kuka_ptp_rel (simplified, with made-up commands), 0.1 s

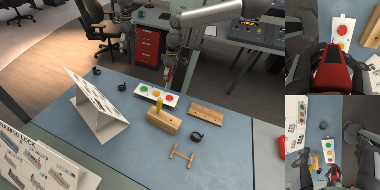R joints 128 53 -123 123 -77 18 -24, 443 -276 317, 0 1 -100, -100 -1 0, 126, tips 0 -73 145, 23 71 147, 0 71 147, -23 71 147. L joints 100 9 -111 102 -69 7 2, 450 -2 192, -3 0 -100, 100 -1 -3, 35, tips 0 27 144, 23 -24 146, 0 -26 146, -23 -22 146. Torso joints 833. Base. Camera 1148 154 759, -62 -28 -73, -44 90 2

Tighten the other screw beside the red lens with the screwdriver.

L: PTP_REL {A1 -0.05, A2 -0.09, A3 0.02, A4 0.02, A5 -0.01, A6 -0.05, A7 0.11}
L: GRIP(20.1)
